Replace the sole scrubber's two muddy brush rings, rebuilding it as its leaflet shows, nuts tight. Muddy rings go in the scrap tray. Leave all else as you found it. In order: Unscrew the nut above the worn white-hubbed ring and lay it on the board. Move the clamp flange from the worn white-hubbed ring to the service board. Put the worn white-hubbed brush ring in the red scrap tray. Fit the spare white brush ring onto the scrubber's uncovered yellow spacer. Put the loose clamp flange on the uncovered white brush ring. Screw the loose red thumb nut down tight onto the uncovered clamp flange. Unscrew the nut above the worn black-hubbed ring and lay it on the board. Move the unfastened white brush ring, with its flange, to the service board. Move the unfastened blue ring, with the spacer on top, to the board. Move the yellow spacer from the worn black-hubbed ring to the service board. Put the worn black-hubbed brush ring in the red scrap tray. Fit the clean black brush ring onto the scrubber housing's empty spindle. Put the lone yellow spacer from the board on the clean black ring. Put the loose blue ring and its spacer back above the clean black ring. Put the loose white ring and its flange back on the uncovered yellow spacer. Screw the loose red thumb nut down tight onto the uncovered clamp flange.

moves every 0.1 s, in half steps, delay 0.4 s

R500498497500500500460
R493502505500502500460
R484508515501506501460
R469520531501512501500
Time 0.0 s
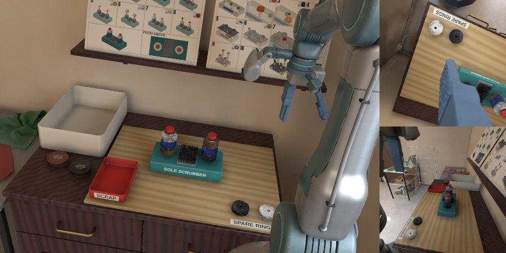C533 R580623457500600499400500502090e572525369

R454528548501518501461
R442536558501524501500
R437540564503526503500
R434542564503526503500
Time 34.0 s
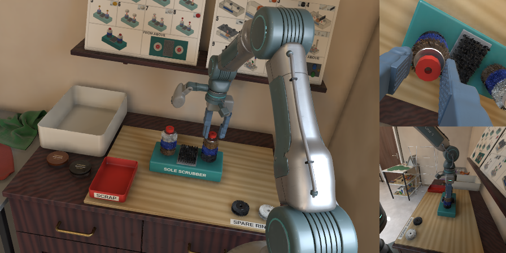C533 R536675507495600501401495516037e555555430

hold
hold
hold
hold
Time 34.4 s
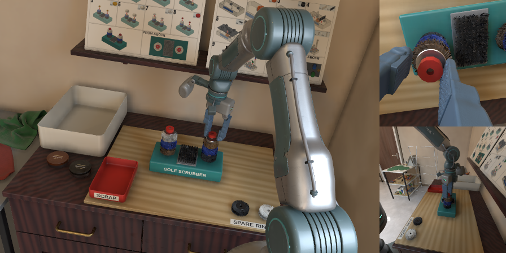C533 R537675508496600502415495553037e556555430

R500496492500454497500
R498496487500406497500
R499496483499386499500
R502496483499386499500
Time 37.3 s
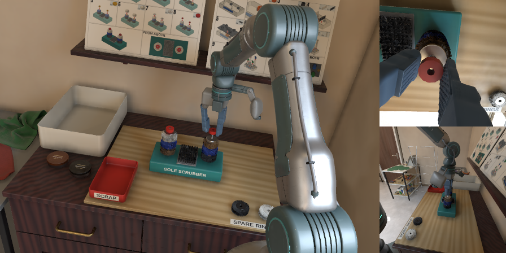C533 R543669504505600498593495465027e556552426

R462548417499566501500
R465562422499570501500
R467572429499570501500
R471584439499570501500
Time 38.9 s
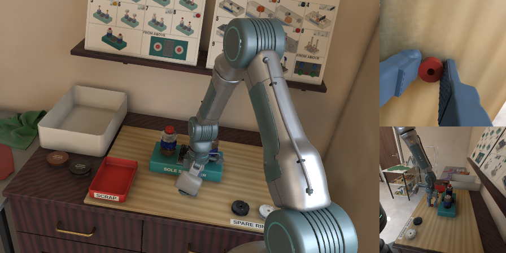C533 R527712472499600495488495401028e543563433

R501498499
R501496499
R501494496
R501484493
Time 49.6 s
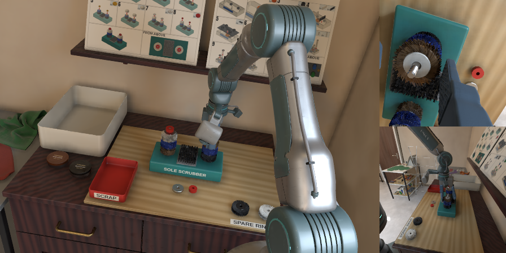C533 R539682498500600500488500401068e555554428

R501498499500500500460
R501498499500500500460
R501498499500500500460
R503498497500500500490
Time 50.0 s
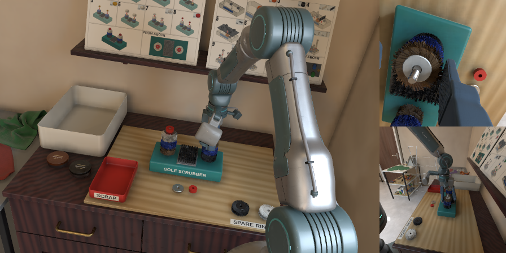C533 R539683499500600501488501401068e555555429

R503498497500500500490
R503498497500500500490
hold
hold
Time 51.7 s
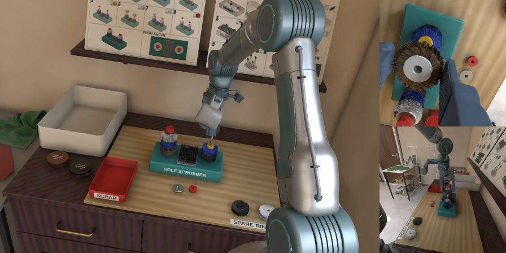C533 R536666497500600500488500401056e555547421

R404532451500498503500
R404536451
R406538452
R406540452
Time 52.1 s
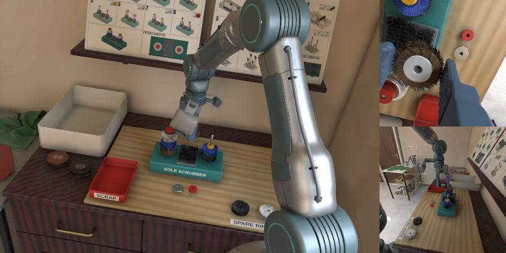C533 R515670487501600501488501401056e543548417

R406542452
R408544452
R410546454500498503500
R414548455
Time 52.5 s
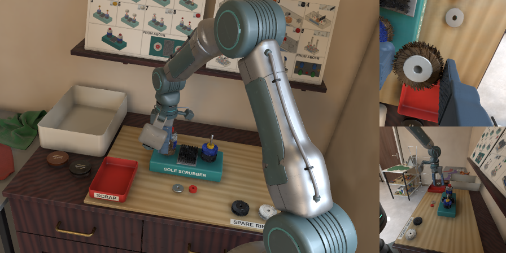C533 R497678479501600501488501401056e535551416

R420546460
R442540469
R465530482
R487516491
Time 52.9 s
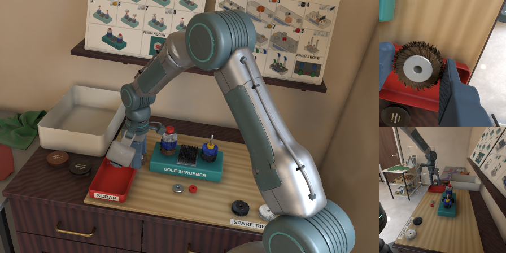C533 R477688469501600500489501401056e522558415

hold
hold
hold
R503506500
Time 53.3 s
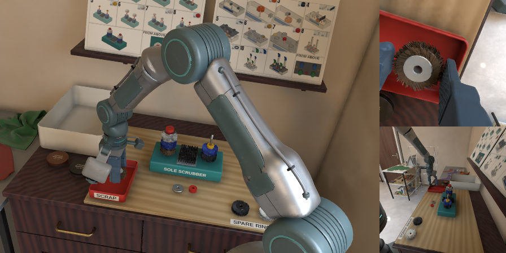C533 R463697463501600501489501401056e512565415

R503516500500502500500
R506524500
R504526498500502500500
R504536498
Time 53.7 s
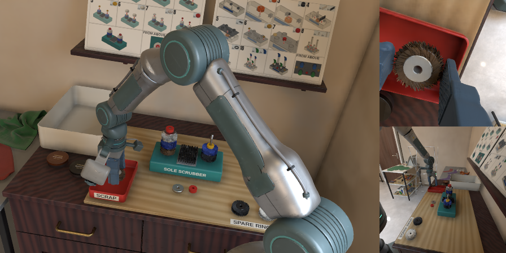C533 R463698463500600500489500401056e512565415

R501544499
R501538499
R501524499501500501510
R503510497501500501509
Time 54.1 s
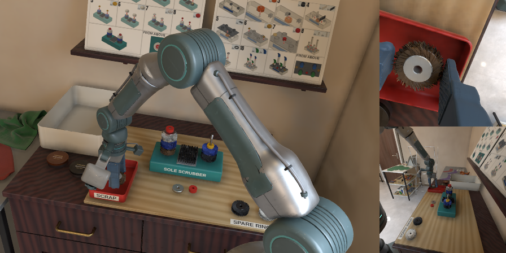C533 R463703463500600500488500401056e511568417

hold
hold
hold
hold
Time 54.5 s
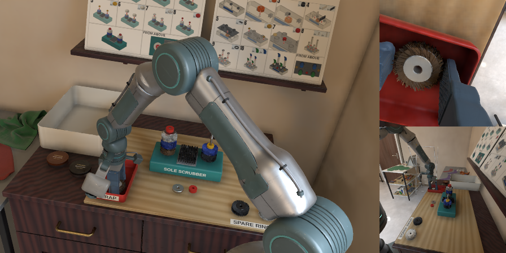C533 R463711463500600500488500401056e508574419

R501494496
R501490496
R501476496
R503462497
R503448497
R507444495500500500503
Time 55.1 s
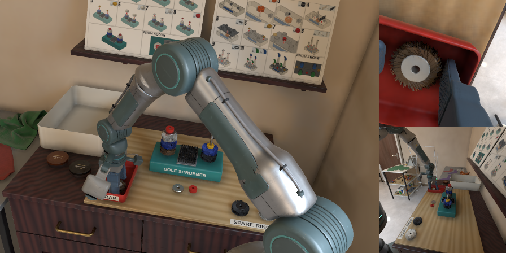C533 R463711463500600500488500401065e508574419

R529456494
R555474493
R583488492
R600492488
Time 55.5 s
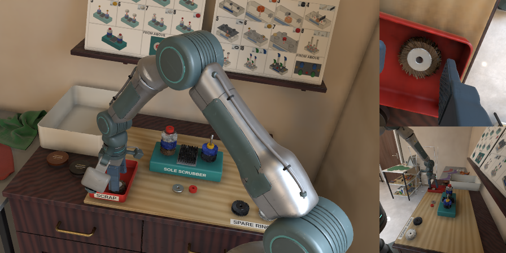C533 R464702462500600501488501401065e511567416

R608496485
R608498485
R610500486
R610500486
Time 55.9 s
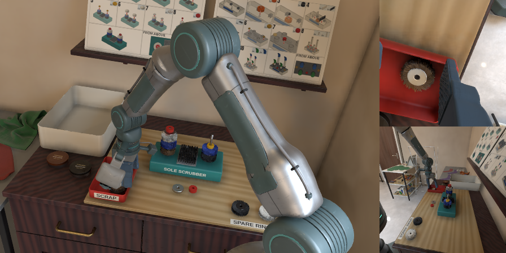C533 R476699461500600501488501401068e517561415

R610502486
R610502486
R610502486
R610502486
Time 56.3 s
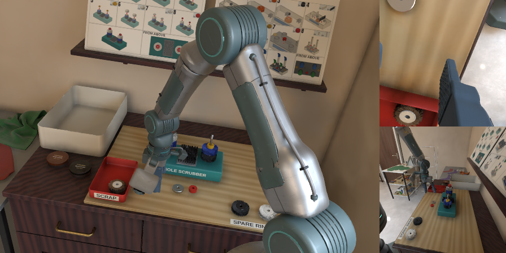C533 R499699458499600501488500401068e528554416

R610504486
R610504486
R610504486
R610504486
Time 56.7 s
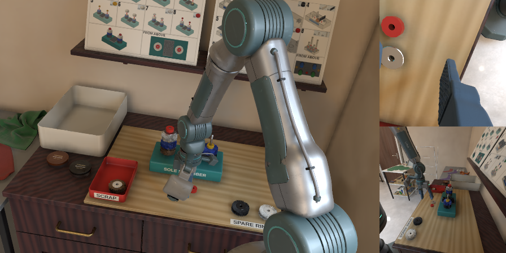C533 R522699456499600501488500401068e540549417

R610506486
R610506486
R610506486
R608506487
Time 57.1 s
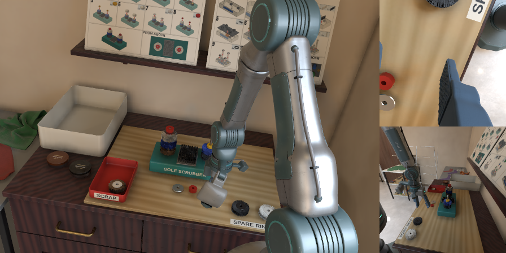C533 R545701453499600501488500401068e552547419

R604506486
R597504488
R576504490
R551502495
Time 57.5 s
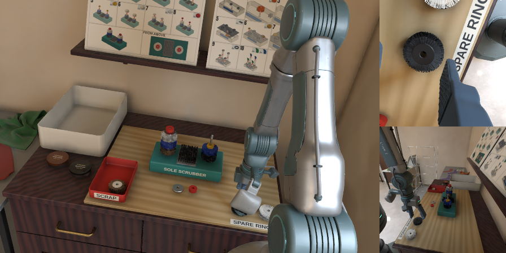C533 R567702450499600501488500401068e567546421

R524500497
R507498498500500497500
hold
hold
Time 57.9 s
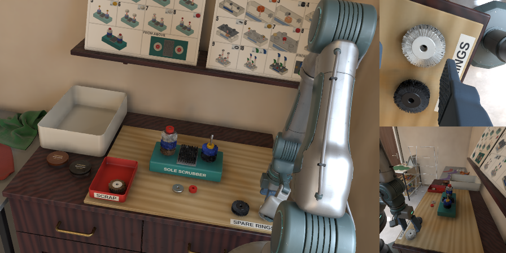C533 R585703448499600500488500401068e581547421

hold
hold
R499498499
R497498500
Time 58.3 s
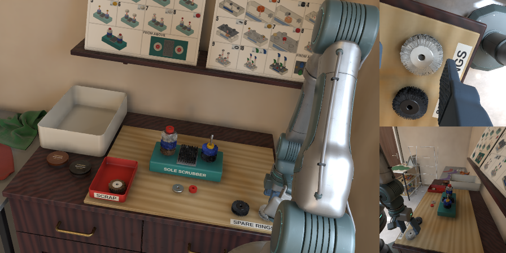C533 R587704448500600500488500401068e583547421

hold
hold
R500498497
hold
R500502497
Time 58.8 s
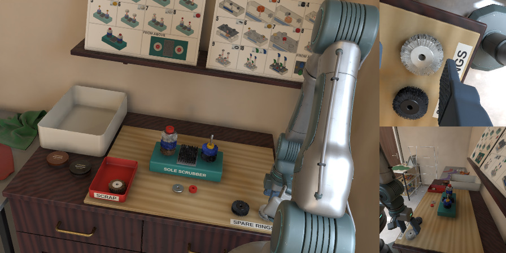C533 R587704448500600500488500401068e582547422

R501508496
R503516494
R501522493
R500526494
R500526497
R500522500
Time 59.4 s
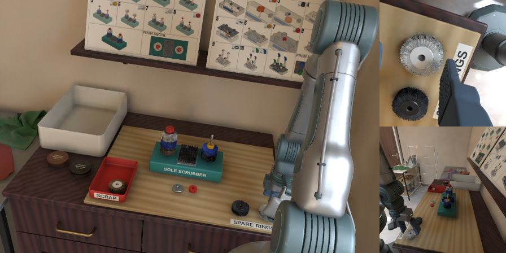C533 R587705448500600500488500401068e583548422

R499512504
R500504503
hold
hold
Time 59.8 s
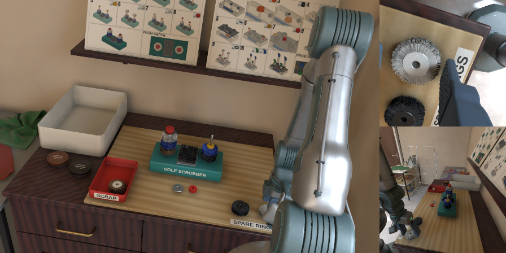C533 R587710447500600500488500401068e584552427

hold
R499498499500500500460
R499498499500500500460
R499498499500500500460
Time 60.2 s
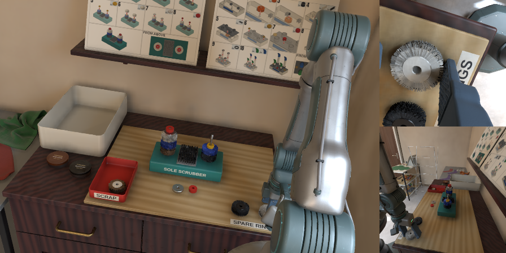C533 R588712448500600500488500401068e584554429

R499498499500500500460
R499498499500500500490
R500498497500500500490
R500498497500500500490
hold
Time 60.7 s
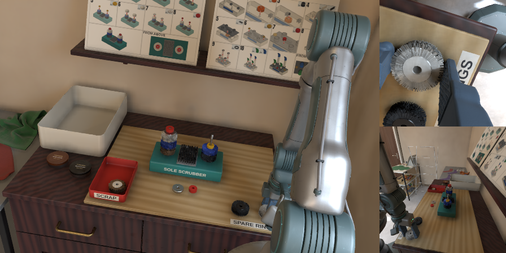C533 R588712448500600500488500401056e584554429

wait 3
R499480499
R496462502
R482446516
R465440533
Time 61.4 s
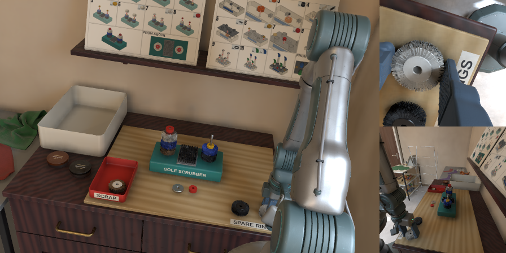C533 R588712448500600500488500401056e584554429

R449434551
R441432560
R439432561
R439434561
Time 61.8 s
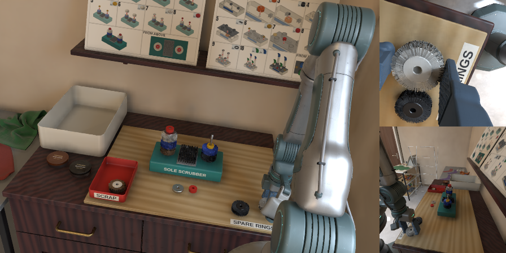C533 R585704451500600500487500401056e582549424

R438436563
R437438564
R435440566
R435442566
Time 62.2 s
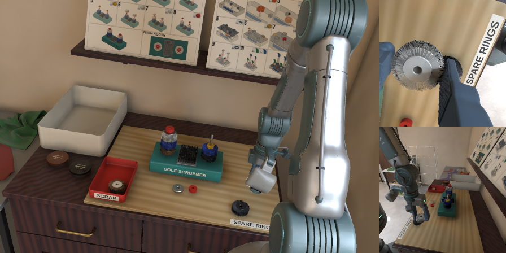C533 R573690463500600500487500401056e573543417

R435444566
R436446568
R437452567
R438464563
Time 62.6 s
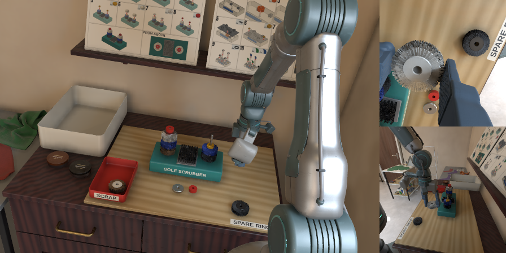C533 R560678477500600500488500401056e566541414

R449482551
R464502537
R481518521
R495528506
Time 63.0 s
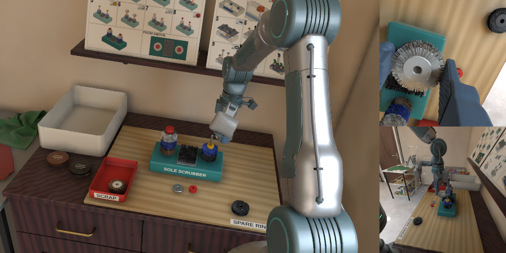C533 R546667492500600499488499401056e560544417

R501520499
hold
hold
R503496497
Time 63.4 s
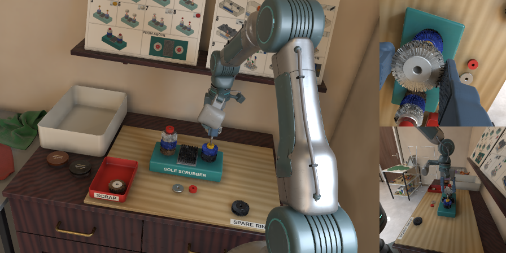C533 R539670499500600500488500401056e556549423

hold
hold
R503496497
R504496496
hold
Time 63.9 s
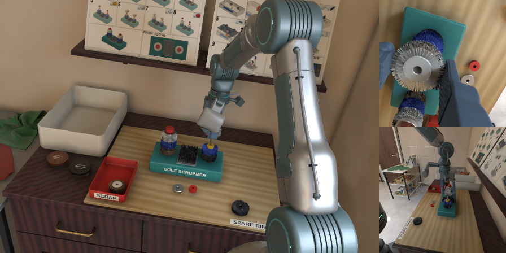C533 R539671499500600500488500401056e556550424

hold
R501498499
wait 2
R501500499
R501506499
R501510499
R501516499
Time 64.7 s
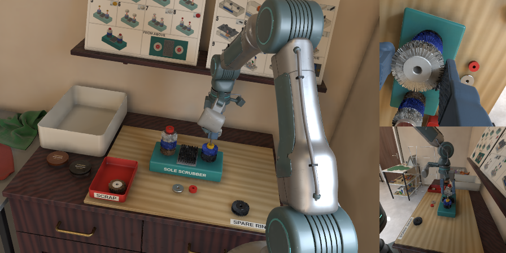C533 R540671499500600500488500401056e556550424

R500524497
R501534496
R501538499
R503534497
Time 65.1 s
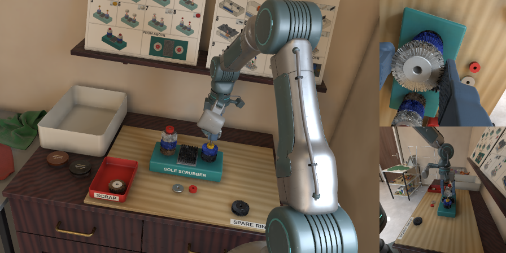C533 R540673499500600500488500401056e556550424

R503526497
R503514497501500499512
hold
hold
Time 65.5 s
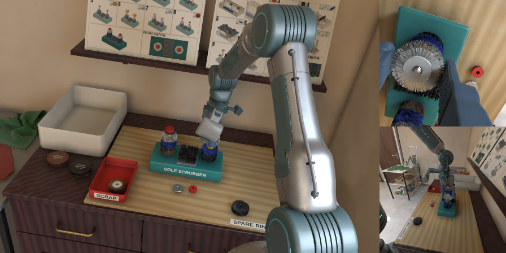C533 R539681499500600500488500401056e555553427

hold
hold
hold
R501496496
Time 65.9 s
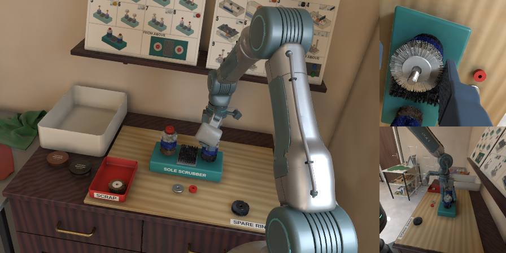C533 R540684499501600500488500401068e555555429

R500492494
R500478494
R501464496
R501444496
R500434494499500501481
R492440488
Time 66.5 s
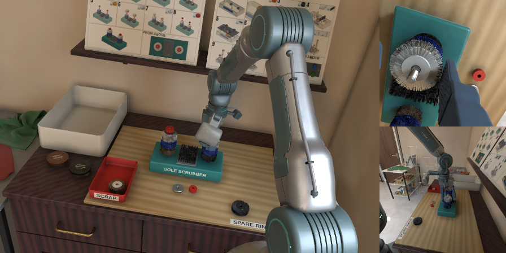C533 R539682499501600500488500401068e555554428

R482460475
R462482455497500500500
R446498438
R437516430494500500500
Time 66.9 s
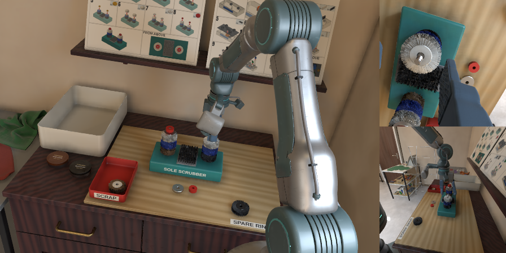C533 R539671498500600500488500401066e556550424

R437532430
R443552435493500502500
R450566442
R461580454494500503500
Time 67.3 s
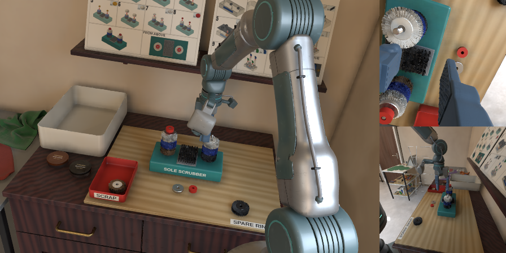C533 R530669488500600499488499401049e553546418

R470588462494500503500
R479588476496500502500
R488584484496500502500
R497564492
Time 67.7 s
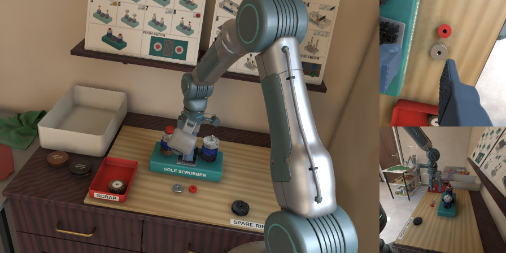C533 R517683474500600494488494401049e544549419

R501542496
R503518497
hold
R503498497
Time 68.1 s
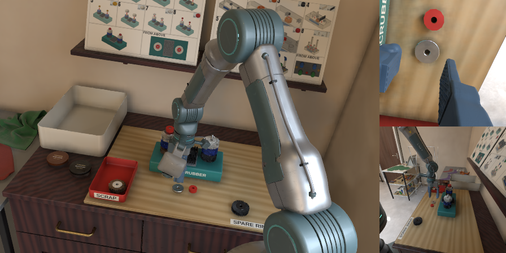C533 R514700471500600491488491401049e539556425

hold
R501500499
R501512499
R501526499499500501500
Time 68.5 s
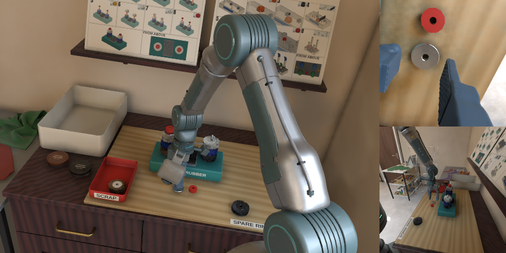C533 R514704471499600491488491401049e538560428

R501534499
R501534499500500500500
R503524500
R503512503
R503504503
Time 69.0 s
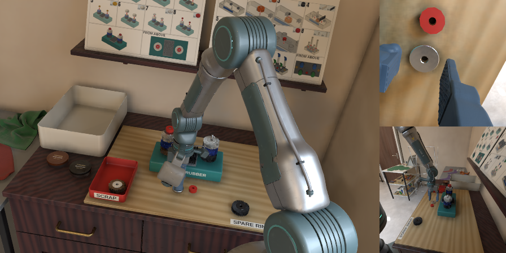C533 R514707470499600491488491401049e537562430

hold
hold
R503502500499500501460
R503502500497500500460
